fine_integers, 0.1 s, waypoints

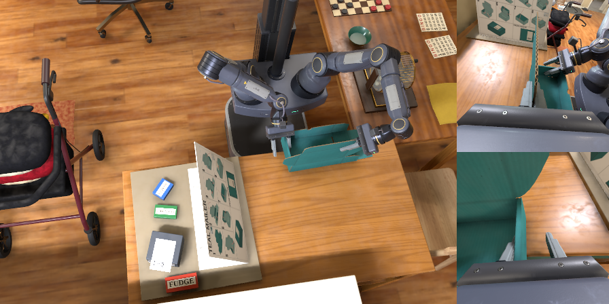R 458 -84 888, 75 3 -66, 5 -100 2, 51. L 537 120 1053, -2 -82 -57, -100 -4 8, 3. Base. Camera 1148 -443 2575, -39 7 -92, 14 99 2
45841,-8376,88794,-28573,-840,-12907,5091,53670,11962,105295,16865,-15622,8000,258,0,0,0

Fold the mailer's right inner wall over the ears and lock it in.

46349,-8954,88454,-28719,-660,-13108,4997,53528,11997,104369,16601,-15662,7520,0,-10,18,8
